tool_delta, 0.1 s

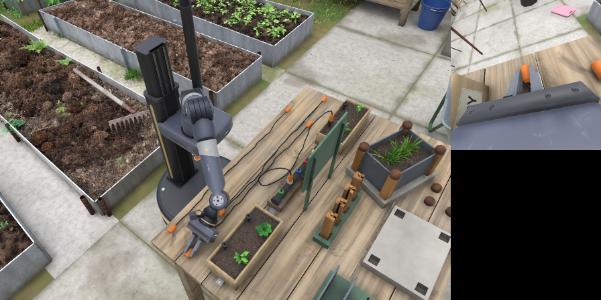R -206 1205 562, -53 56 -64, -77 0 64, 17. Base. Camera 1220, -5 75 66, 100 6 0

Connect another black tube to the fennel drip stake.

R498501501500499500483 B500500500
